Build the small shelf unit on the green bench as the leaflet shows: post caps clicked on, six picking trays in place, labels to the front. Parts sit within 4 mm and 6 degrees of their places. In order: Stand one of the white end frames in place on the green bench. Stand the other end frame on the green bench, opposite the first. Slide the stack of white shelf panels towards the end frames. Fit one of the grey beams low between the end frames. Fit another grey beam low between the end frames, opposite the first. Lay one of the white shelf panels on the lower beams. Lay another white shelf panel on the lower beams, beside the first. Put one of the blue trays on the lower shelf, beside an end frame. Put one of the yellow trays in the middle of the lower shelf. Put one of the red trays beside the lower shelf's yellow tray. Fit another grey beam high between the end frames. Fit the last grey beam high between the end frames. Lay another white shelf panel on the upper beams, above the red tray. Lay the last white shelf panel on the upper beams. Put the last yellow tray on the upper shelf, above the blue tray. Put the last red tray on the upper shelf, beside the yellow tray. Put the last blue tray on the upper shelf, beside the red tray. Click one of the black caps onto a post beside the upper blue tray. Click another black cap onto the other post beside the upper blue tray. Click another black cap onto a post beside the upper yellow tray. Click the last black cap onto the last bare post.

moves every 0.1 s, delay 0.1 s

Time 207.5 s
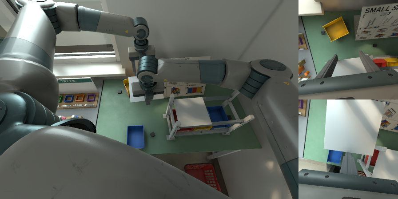C558 R500638335498599511599500515000e586566312 L493637383501600497599500515079e413548365 E527558

R550475496 L554479476
R555485494503502501500 L560489475
R558493494 L561495474496501500500
R557497493 L562500474496502499500
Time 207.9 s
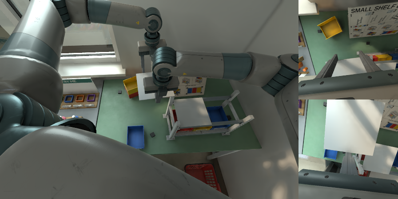C558 R515631332498599510599500514000e602563307 L508631380500600496599500514079e428546370 E527558

R556498493503502500500 L561502474e558505508
R557500493 L561504473e560506505
R558500493 L561504473e562505503
R559500493 L563503474496502499500
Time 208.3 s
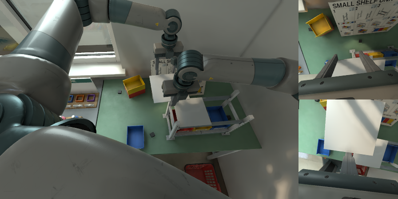C558 R533632327498600510599501513000e618562297 L527631375500600496599500513079e445547372 E527558

R558499493504502500500 L563502474
R558498493 L563501473
R558497493 L562500473
R557496493503502500500 L562499473497502499500
